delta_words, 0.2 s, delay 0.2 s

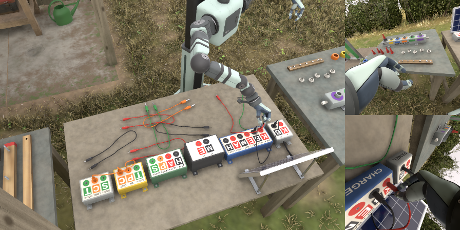R 461 1137 757, 0 60 -80, 96 22 16, 0, tips 12 31 104, 14 46 106, 6 37 60, -8 34 53. L 747 987 1447, -31 84 -44, -82 0 57, 14, tips 13 -20 104, 13 -58 105, 6 -37 62, -9 -34 55. Base. Camera 1238, 0 81 58, 100 0 0

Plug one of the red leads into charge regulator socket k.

R left 4 down 18 away 2 tipaway 0 open 1t502518493i503483492m500500496r500500497 L right 0 close 1t500500500i500500500m499500500r500500500
